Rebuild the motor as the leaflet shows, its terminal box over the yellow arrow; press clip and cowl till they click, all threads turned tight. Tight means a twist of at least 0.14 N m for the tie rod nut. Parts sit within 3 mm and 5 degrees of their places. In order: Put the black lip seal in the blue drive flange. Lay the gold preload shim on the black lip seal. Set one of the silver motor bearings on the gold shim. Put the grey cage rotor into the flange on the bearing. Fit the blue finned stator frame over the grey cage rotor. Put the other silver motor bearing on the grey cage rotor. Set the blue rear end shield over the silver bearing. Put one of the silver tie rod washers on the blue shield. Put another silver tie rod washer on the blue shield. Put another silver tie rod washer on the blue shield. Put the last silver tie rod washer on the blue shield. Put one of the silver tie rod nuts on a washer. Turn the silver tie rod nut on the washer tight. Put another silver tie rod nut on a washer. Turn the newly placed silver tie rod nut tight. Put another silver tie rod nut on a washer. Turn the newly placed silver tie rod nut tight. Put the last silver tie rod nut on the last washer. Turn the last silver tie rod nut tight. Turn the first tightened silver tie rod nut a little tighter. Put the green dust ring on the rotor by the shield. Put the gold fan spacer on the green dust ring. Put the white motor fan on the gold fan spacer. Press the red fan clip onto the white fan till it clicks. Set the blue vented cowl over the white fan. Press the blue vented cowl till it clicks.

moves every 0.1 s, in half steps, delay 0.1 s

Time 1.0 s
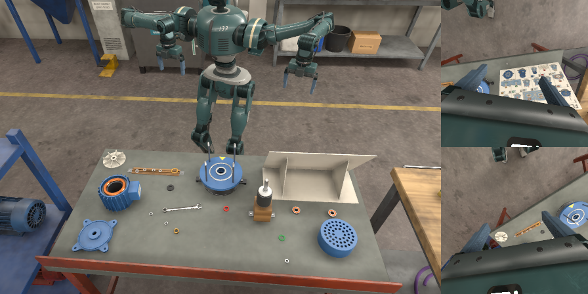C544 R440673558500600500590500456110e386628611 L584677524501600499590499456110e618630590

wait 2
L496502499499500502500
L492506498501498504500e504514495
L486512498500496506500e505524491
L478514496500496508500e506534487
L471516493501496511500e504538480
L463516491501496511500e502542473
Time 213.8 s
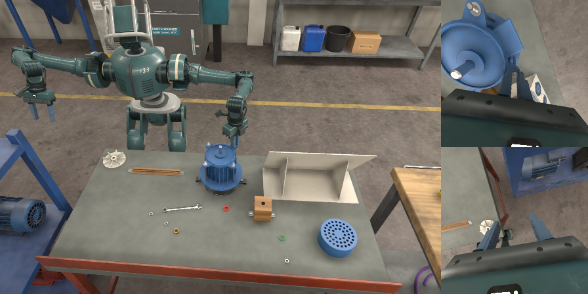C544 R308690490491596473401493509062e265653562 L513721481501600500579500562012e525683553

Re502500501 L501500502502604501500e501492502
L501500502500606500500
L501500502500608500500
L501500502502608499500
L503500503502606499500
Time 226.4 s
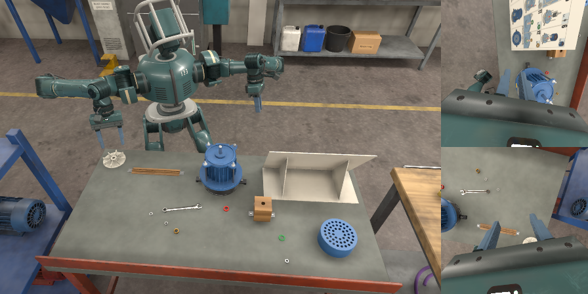C544 R398690448504596472407493464062e324653497 L543690506516596478470483406019e564674572

B515532557
B514529551
B512524544
B510520537
B508515529
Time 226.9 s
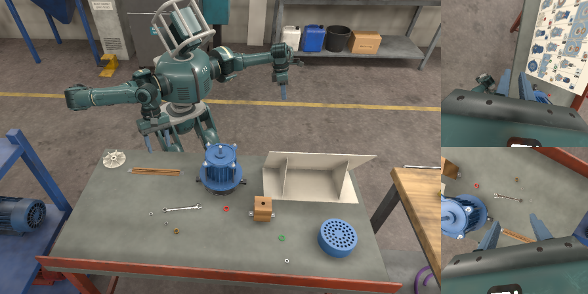C544 R442690444509596474416493446062e361653476 L573690529520596481490483402019e580674600

B506511520
B503506510
hold
hold
hold
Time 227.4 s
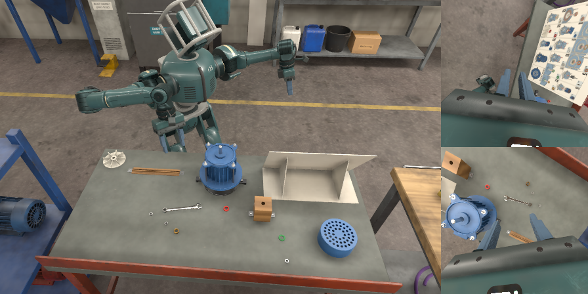C544 R452690444511596474419493442062e374653471 L579690536521596482495483402019e584674609

hold
hold
hold
R488524492501492502466
R475550484504482507500
R465570477505476510500
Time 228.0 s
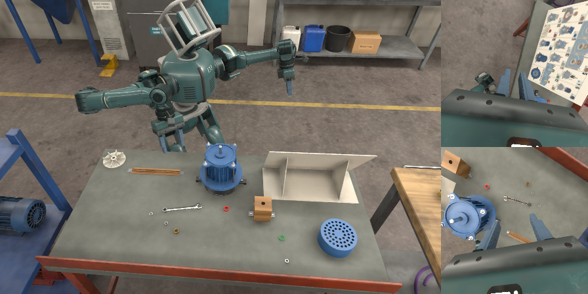C544 R451692444511596474420493440060e373655471 L579690536521596482495483402019e583674609

R462580474505472510500
R460584474507468510500
R458584473507468510500
R458582473508470509500
R460582474508470509500
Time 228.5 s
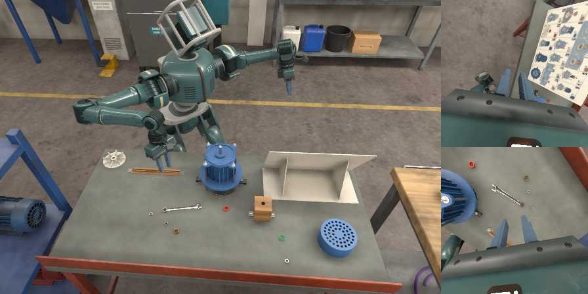C544 R442711437507598482438490422028e366667471 L579690536521596482495483402019e583674609

R460582474506470508500
R458584473507468506500
R458582473508468507500
R458582473508468507500e499524498
R460582474507470506500e504526493
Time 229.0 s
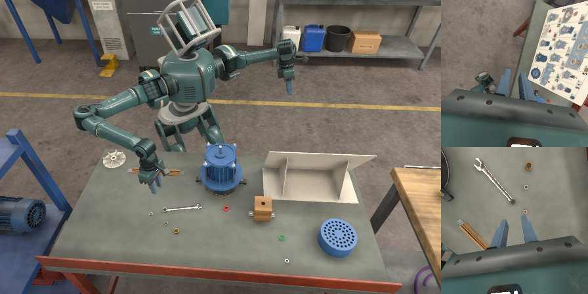C544 R430736428503600492467494406028e364674472 L579690536521596482495483402019e583674609

R461578476507472506500
R470566481505478504500
R481552488504484501500
R490544493502492501500
R495538496502496501500
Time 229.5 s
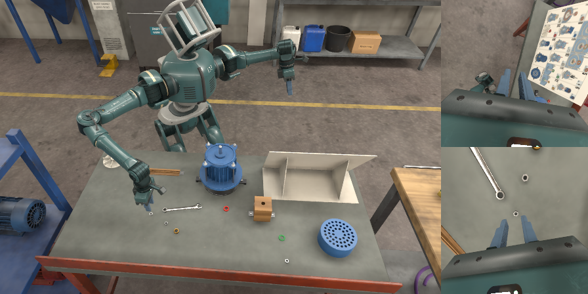C544 R421756423500600499490499401028e366679470 L579690536521596482495483402019e583674609

R499522498
hold
hold
hold
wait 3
R500498500
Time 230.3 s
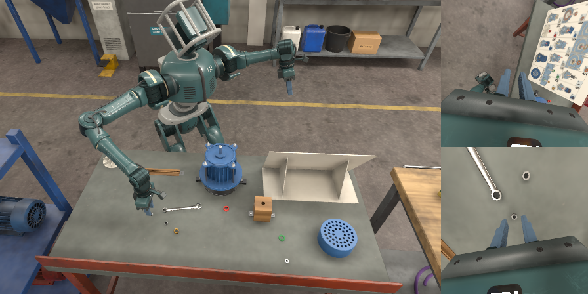C544 R421761422500600500492500400028e367679469 L579690536521596482495483402019e583674609

hold
hold
hold
R499514502500502500500
R499530502
R499534502500504500500
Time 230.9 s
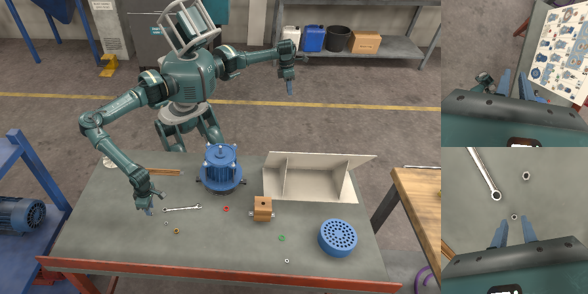C544 R421761422500600500491500400028e367680469 L579690536521596482495483402019e583674609

R500530500
R500518500
hold
hold
R500500500500500500472
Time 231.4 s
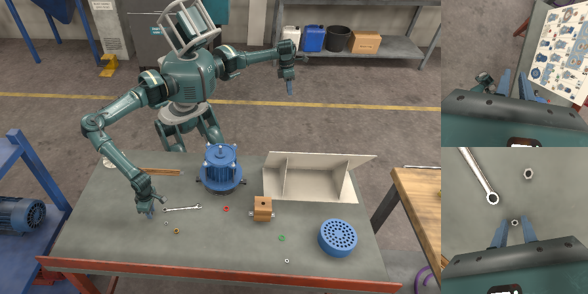C544 R421768422500600500489500401028e369681467 L579690536521596482495483402019e583674609

hold
hold
hold
hold
hold
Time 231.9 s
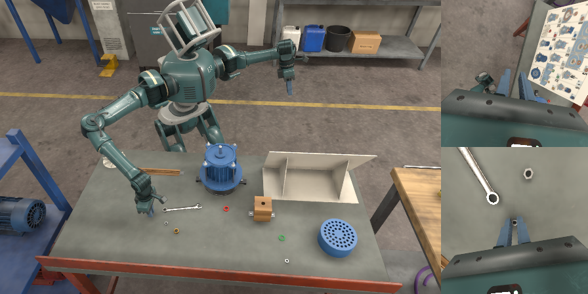C544 R421768422500600500489500401012e369681467 L579690536521596482495483402019e583674609

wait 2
R500472500
R502440501
R511420505500490500500
R525414514500478500500
R544420521500462500500
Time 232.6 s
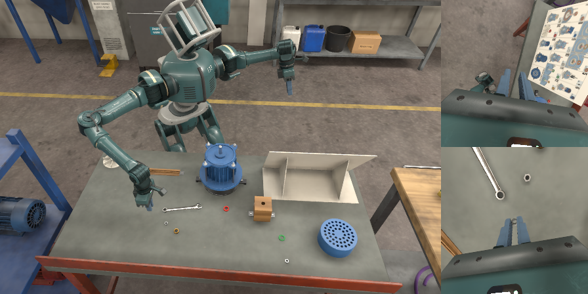C544 R422755423500600499495499400012e366679470 L579690536521596482495483402019e583674609

R558430530500448500500
R571438535501438502500
R576446539501436502500
R578450540500434500500
R578448540501434498500
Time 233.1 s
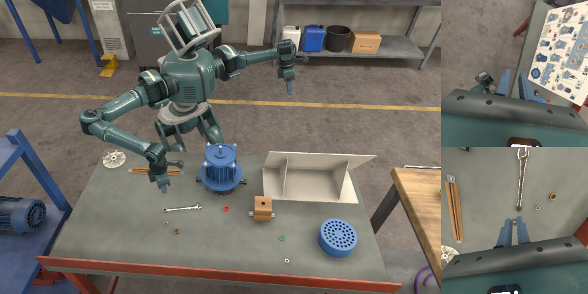C544 R440737433499600499546500411012e371675466 L579690536521596482495483402019e583674609

R576448539502434499500
R577448537502434501500e555464476
R577448537500434500500
R576450539500434500500
R574450538500434500500
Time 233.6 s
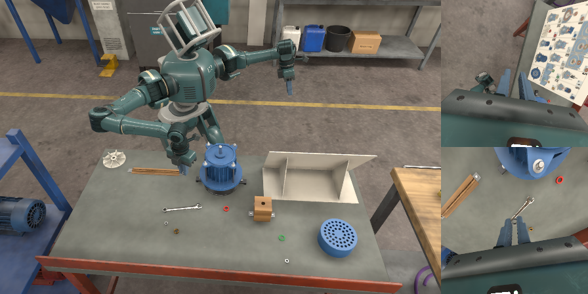C544 R461722444500600499590500457012e385667460 L579690536521596482495483402019e583674609

R575450537500434500500
R569458535502440501500
R562470531502448499500e556480494
R544492521501464498500e538488497
R522514511500480500500
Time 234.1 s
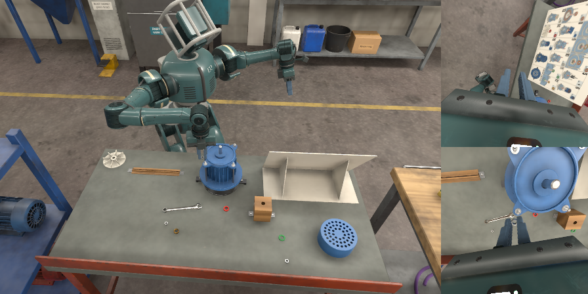C544 R479711454500600500599500512012e402660457 L579690536521596482495483402019e583674609

R509516505500490500500
R502506501
hold
hold
R498508499
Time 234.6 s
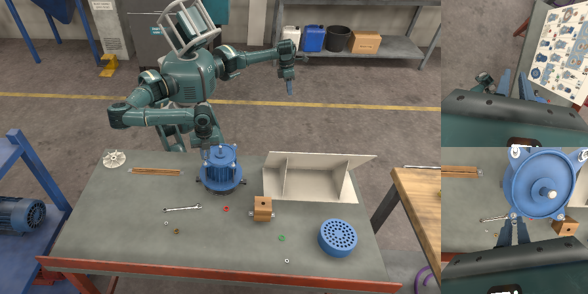C544 R481714455500600500598500518012e405660456 L579690536521596482495483402019e583674609

R496518499
R496522499
R498522499
R500524500
R500522500500508500500
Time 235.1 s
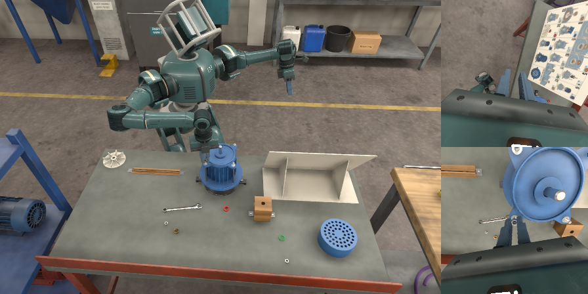C544 R480719455500600500598500518012e405662456 L579690536521596482495483402019e583674609

R500512500500546500500
R500504500500586500500e499490502
R500504500500604500500
R500502500500610500500
R500502500500610500500e499488504
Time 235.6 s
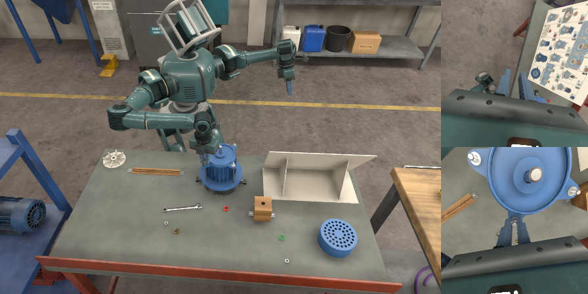C544 R480721455500600500589500455012e405661456 L579690536521596482495483402019e583674609

R500502500498610499500
R500502500500608500500
R500502500500608500500
R499502502500608500500e501484504
R499502502500608500500
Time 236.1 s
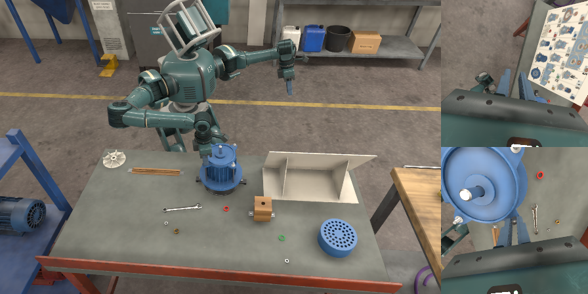C544 R481721454500600500506500400012e405659457 L579690536521596482495483402019e583674609

R499502502500608500500
R499502502500608500500
R499502502500608500500e502482507
R499502502500608500500
R499502502500608500500
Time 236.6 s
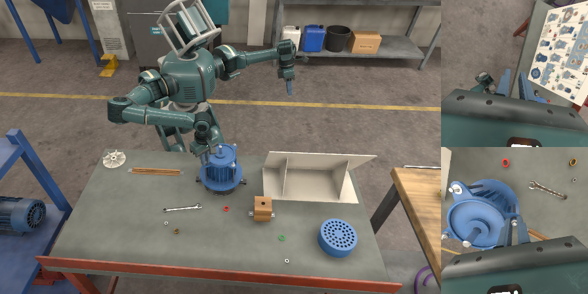C544 R480721454500600499417500444012e406655458 L579690536521596482495483402019e583674609

R499502502500608500500
R501502502500608500500e505484506
R501502502500608500500
R501502502500608500500e504480507
R501502502501608498500
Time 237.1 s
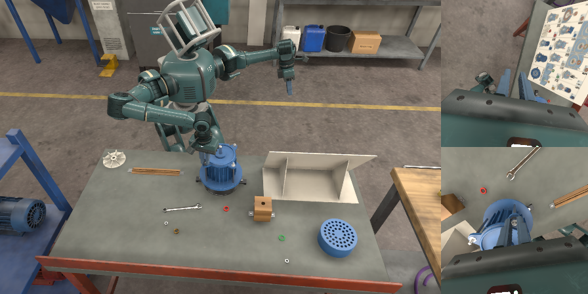C544 R480721454500600499409500542012e406651460 L579690536521596482495483402019e583674609

R501502502501608498500
R501500502500600500500e507478510
R501500502500562500500
hold
hold
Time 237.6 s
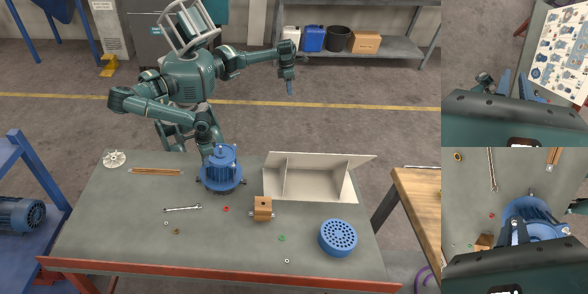C544 R480721454500600499466501594012e408646462 L579690536521596482495483402019e583674609

hold
R501500502501500498510
R501500502501500498507
R502500501500498500500
R502500501
R500500500
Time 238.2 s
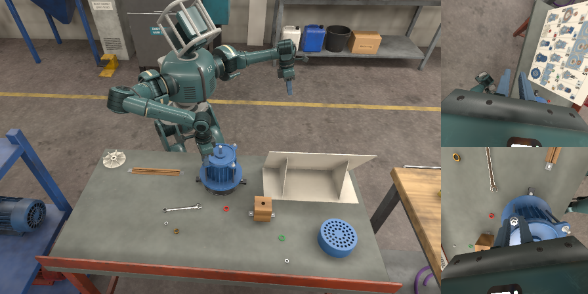C544 R480721455500600499467501594019e408646462 L579690536521596482495483402019e583674609

hold
R499498498500476500500
R501498498500434500500
R501500498500404500500
R498500499499396502500
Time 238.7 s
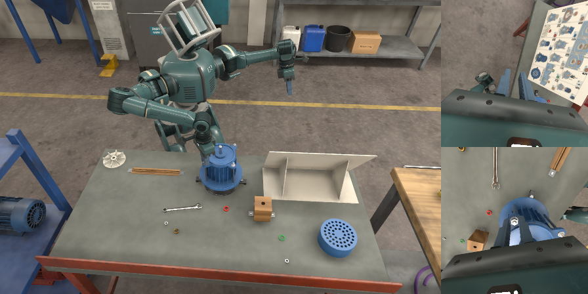C544 R480721454500600499446501584019e407648461 L579690536521596482495483402019e583674609

R500500500499396502500
R500500500500394500500e497512495
R500500500500394500500
R500500500500394500500
R500500500500394500500
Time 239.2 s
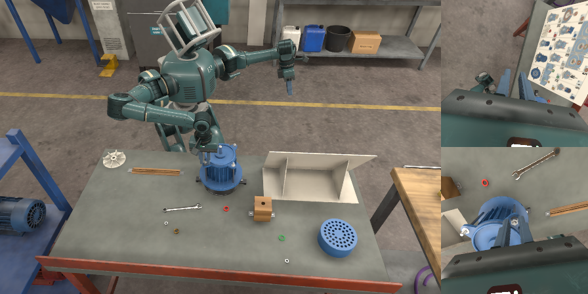C544 R480721454500600499400500499019e406652459 L579690536521596482495483402019e583674609

R500502500500394500500
R500502500500396500500e499508498
R500500500499396502500
R500498500499394502500
R500500500502394501500
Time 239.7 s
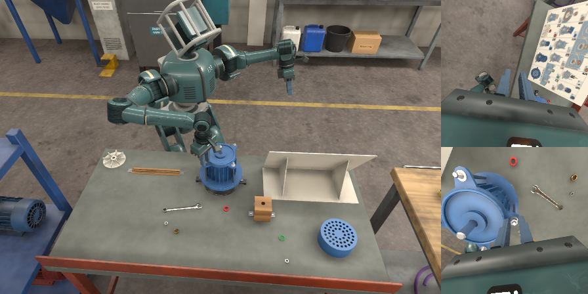C544 R480721454500600499447499415019e405656458 L579690536521596482495483402019e583674609

R500502500502394501500
R500500500500394500500e499508498
R500500500500396500500
R500500500500396500500
R500500500500394500500e499508498
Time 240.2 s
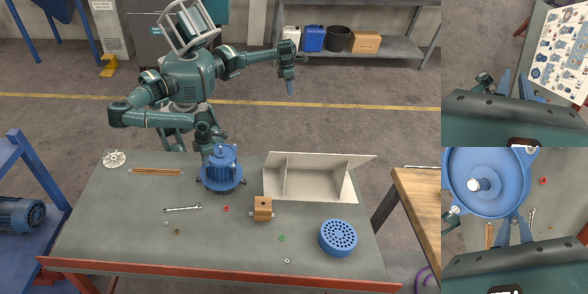C544 R480721454500600499543499410019e405660457 L579690536521596482495483402019e583674609

R500500500500394500500
R500500500500396500500
R500500500501396502500
R500500500499394502500e502506499
R500500500500394500500
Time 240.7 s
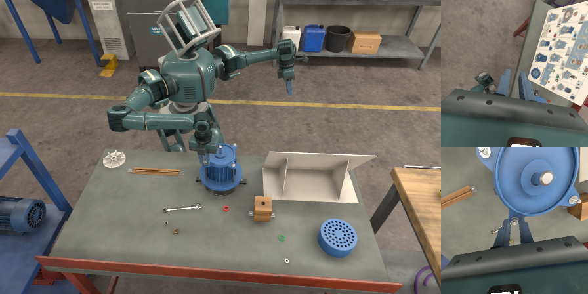C544 R480721454500600499599500488019e405663456 L579690536521596482495483402019e583674609

R498500499500394500500
R500502500502394501500e501506498
R500500500499418502500
R500500500500462500500
R500500500500490500500
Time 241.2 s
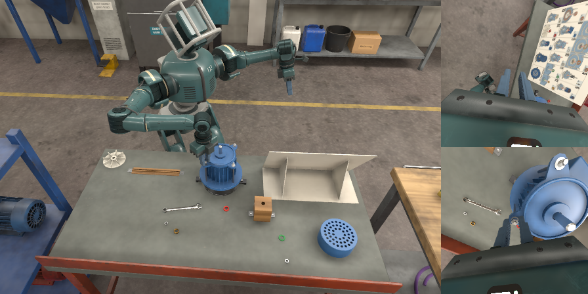C544 R480721454500600500572500569019e405664455 L579690536521596482495483402019e583674609

hold
R500500500500500500497
hold
R500500500500502500484
hold
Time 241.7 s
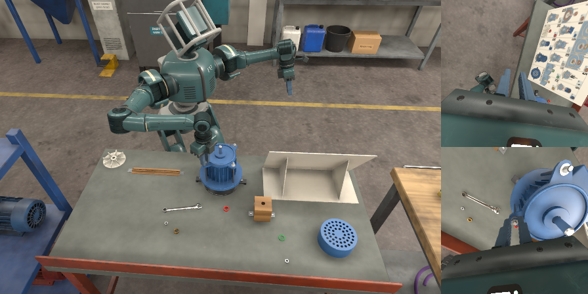C544 R480721454500600499565501576016e404665455 L579690536521596482495483402019e583674609

hold
hold
R498500499500524500500
R498500499500568500500
R498500499500598500500
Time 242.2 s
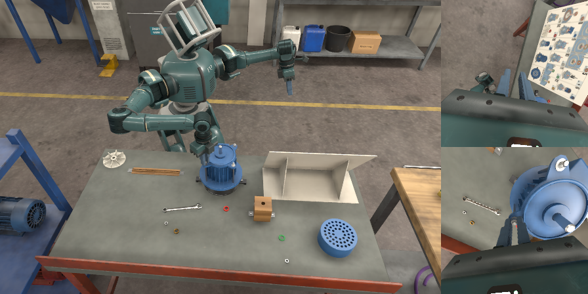C544 R480721454500600500576500565012e404665455 L579690536521596482495483402019e583674609

R500500500500606500500e501490502
R500500500500610500500
R498500499500610500500e499486504
R498500499500608500500
R498500499498608499500
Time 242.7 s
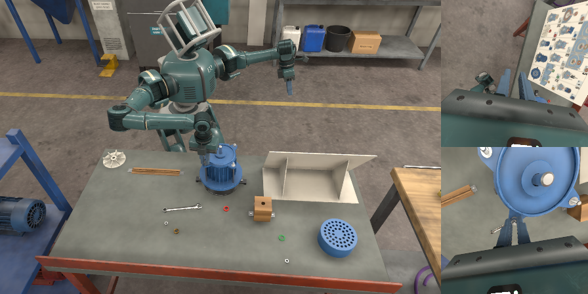C544 R480721454500600500595500470012e405662456 L579690536521596482495483402019e583674609

R498500499498606499500e503488503
R498500499500608500500
R498500499500608500500
R498500499500606500500e503484505
R498500499500606500500
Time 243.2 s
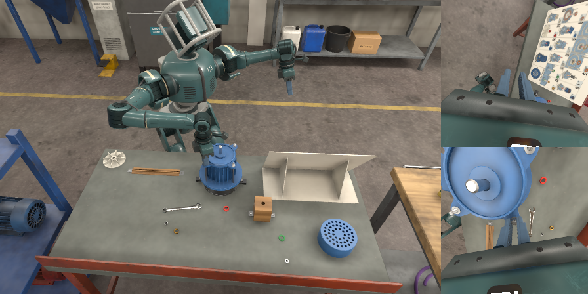C544 R480721454500600500524500403012e405660457 L579690536521596482495483402019e583674609

R498500499498608499500
R498500499498608499500
R498500499500610500500e503484505
R500500500500608500500
R500500500500608500500
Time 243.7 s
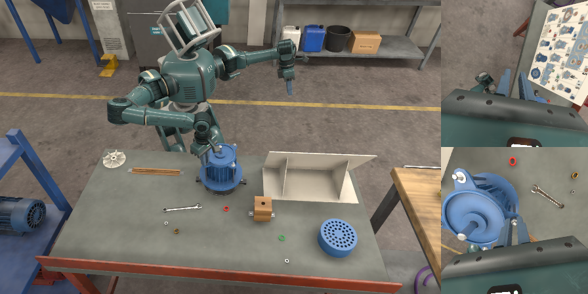C544 R480721454500600500429500430012e405656458 L579690536521596482495483402019e583674609

R500498500500608500500
R500498500500608500500e504480507
R500498500500606500500
R500498500500608500500
R500498500500608500500
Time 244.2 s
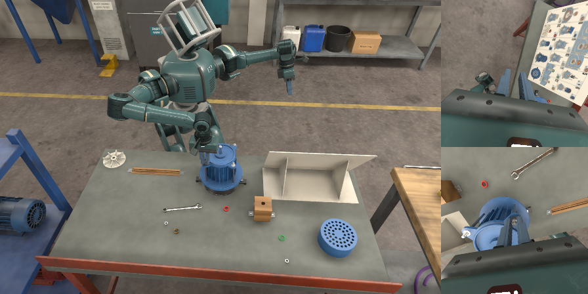C544 R480721454500600500403500525012e406652459 L579690536521596482495483402019e583674609

R500498500500608500500e506480508
R500498500500608500500
R500498500500608500500
R500498500500584500500
R500498500500540500500
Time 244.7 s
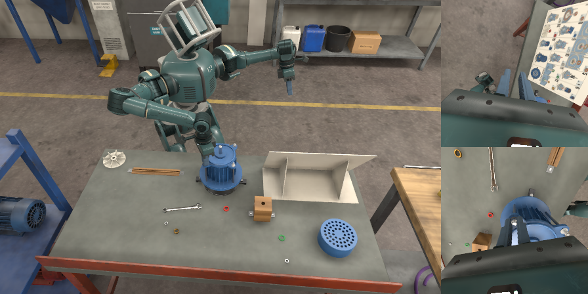C544 R480721454500600500470500595012e407647461 L579690536521596482495483402019e583674609

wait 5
R500496500
hold
hold
R500496500498500499510
R500496500500500500507
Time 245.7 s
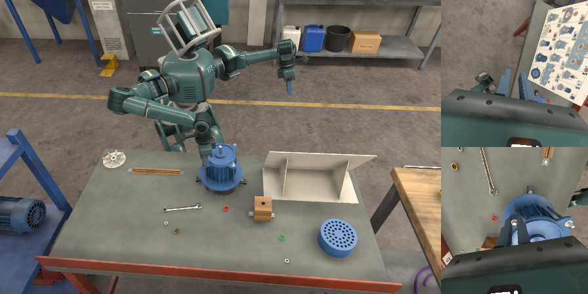C544 R480721454500600500479500598012e408647461 L579690536521596482495483402019e583674609

hold
hold
hold
hold
R500500500500476500500
R500500500500434500500e497506497
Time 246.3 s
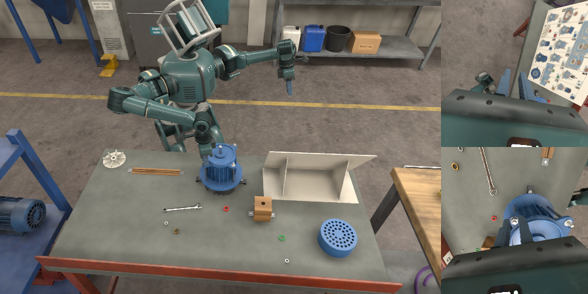C544 R480721454500600500479500598019e407646462 L579690536521596482495483402019e583674609

R498502499500404500500
R498502499500396500500
R500500500500394500500
R500500500500394500500
R500500500500394500500e497514495
